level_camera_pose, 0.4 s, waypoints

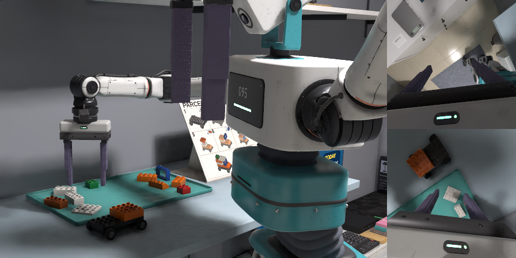R -282 405 1366, 1 100 -1, -100 1 -2, 78. L 4 79 606, 0 100 0, -27 0 96, 128. Base. Camera 507, 0 18 98, 100 -2 0
R429601592501600499400501498078 L501520402500600500473500596128 B500500500

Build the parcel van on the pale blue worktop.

R407604606500600500412500548078
